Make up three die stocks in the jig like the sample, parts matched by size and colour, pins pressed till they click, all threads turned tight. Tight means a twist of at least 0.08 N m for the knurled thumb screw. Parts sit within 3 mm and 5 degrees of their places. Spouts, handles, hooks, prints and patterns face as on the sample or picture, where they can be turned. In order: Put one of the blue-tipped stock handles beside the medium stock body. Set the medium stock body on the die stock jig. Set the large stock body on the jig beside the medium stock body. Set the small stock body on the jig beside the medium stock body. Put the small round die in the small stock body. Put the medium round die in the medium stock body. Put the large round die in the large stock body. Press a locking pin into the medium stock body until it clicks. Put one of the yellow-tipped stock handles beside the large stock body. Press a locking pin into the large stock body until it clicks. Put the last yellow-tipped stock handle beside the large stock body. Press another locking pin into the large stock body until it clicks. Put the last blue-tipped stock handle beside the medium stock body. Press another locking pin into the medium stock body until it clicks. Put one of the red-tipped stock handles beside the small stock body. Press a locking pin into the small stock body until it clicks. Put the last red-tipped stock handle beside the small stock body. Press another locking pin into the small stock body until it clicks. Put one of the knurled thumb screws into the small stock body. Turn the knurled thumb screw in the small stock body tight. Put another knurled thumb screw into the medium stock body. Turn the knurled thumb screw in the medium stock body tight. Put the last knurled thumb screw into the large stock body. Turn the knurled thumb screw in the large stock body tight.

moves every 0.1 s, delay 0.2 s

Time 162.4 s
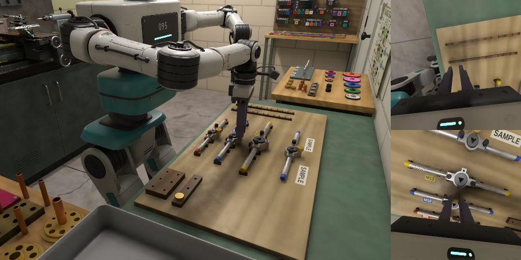C527 R533609461500600500441500420020e487539402 L538605530500600500591500458021e531530604

R500500500500560500500
R500500500500560500500
R500500500500560500500e498508499
R500500500500560500500
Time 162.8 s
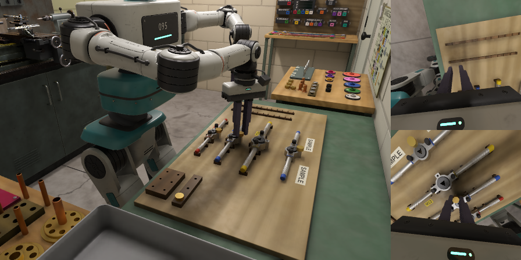C527 R533609461500600500401500486020e487540402 L538605530500600500591500458021e531530604

R500500500500559500500
R500500500500559500500
R500500500500560500500
R500500500499560500500
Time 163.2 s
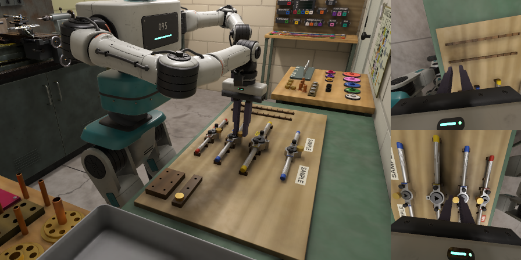C527 R533609461500600500427500568020e487543402 L538605530500600500591500458021e531530604

R500500500499560500500
R500500500500560500500
R500500500500560500500
R500500500500559500500
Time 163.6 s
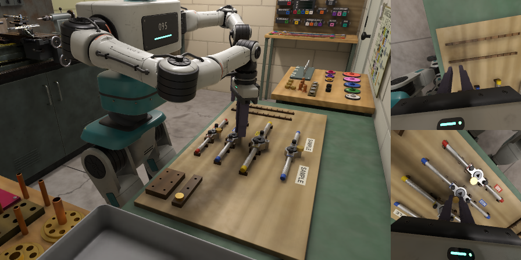C527 R533609461500600500508500600020e486546402 L538605530500600500591500458021e531530604

R500500500500559500500
R500500500499560500500e499512504
R500500500500560500500
R500500500500559500500
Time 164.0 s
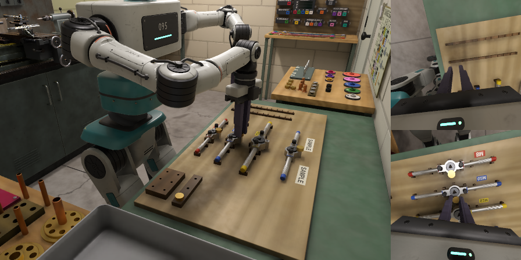C527 R533609461500600500589500546020e486550403 L538605530500600500591500458021e531530604

R500500500500553500500
R500500500500545500510
R500500500500531500506
R500500500500516500500
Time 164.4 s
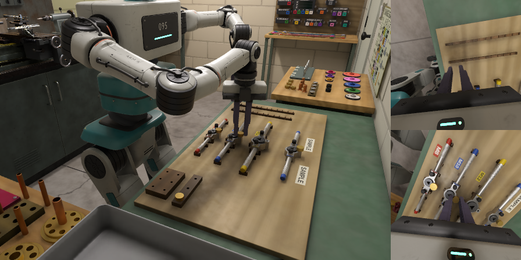C527 R533609461500600500598500480020e485553404 L538605530500600500591500458021e531530604

R500500500500506500500
hold
hold
hold
